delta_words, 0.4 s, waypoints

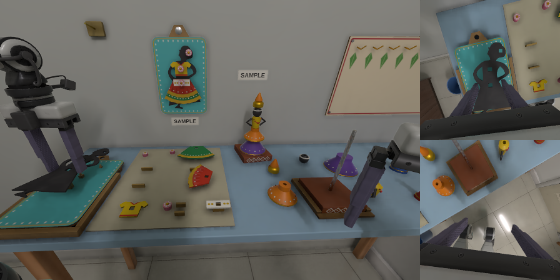R 294 239 152, 0 100 0, 81 0 -59, 128. L -376 252 357, 1 100 0, 100 0 -4, 67. Base. Head 36 26. Camera 334, 0 44 90, 100 0 0

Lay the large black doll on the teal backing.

R up 1 tipaway 0 L left 12 down 28 near 6 ccw 11 close 4 B500500500
